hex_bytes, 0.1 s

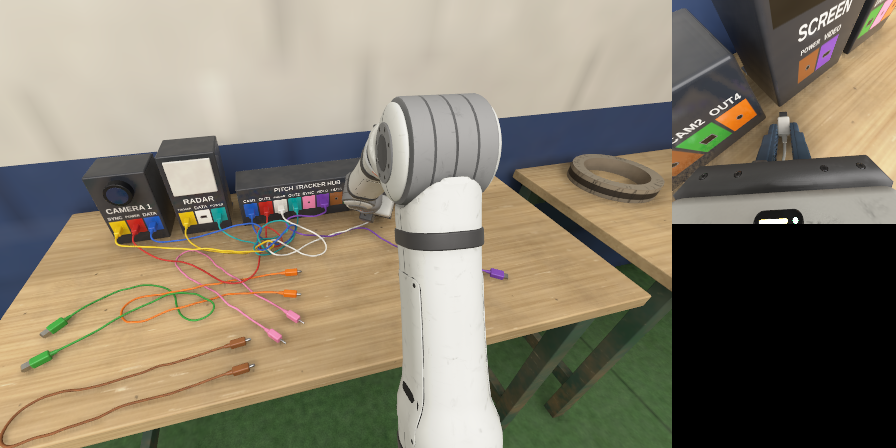R 113 514 721, 27 71 65, 92 0 -39, 17. Base. Head -12 38. Camera 530, 0 61 79, 100 0 0

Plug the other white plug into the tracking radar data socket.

80F7FF7F4800800800FFF800800800800800
